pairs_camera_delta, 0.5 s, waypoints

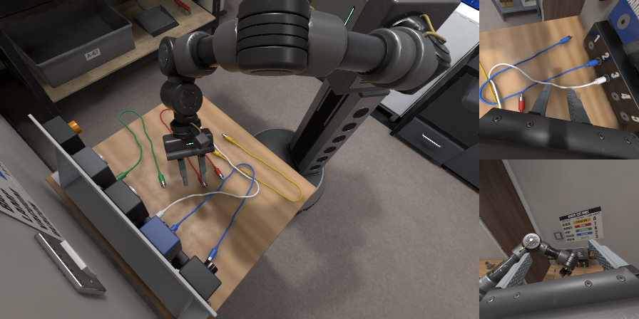R 1 -509 467, -37 82 -44, -93 -34 14, 110. L -114 48 667, 5 88 47, -94 20 -26, 34. Base. Camera 699, 14 -49 -86

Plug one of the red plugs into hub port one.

R: position x=+0 y=+0 z=+0 | L: position x=+7 y=-30 z=+35 rotation rx=-0.8 ry=-6.8 rz=-15.1 | base forward=+0 left=+0 turn_left=+0.0
